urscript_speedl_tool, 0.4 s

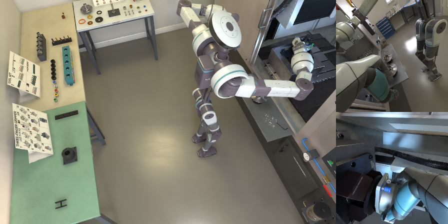R 1087 1506 1599, 83 46 33, -36 -2 93, 94, tips 25 4 154, 31 118 155, 6 119 155. L 530 1605 1705, 2 100 1, -34 -1 94, 19, tips 22 -31 153, 23 -85 155, 9 -55 93. Base. Camera 1805, -4 84 53, 100 5 0

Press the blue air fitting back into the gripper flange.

speedl(in_tool([0.000, 0.000, 0.000, 0.00, 0.00, 0.00]), a=5) # right
rq_move(0) # right
set_thumb([-0.007, -0.031, -0.005]) # right
set_index([-0.002, 0.021, -0.002]) # right
set_middle([0.000, 0.019, 0.000]) # right
speedl(in_tool([0.000, 0.000, 0.000, 0.00, 0.00, 0.00]), a=5) # left
rq_move(214) # left
set_thumb([0.000, 0.000, 0.000]) # left
set_index([0.000, 0.000, 0.000]) # left
set_middle([0.000, 0.000, 0.000]) # left
set_base([0.000, 0.000, 0.000])
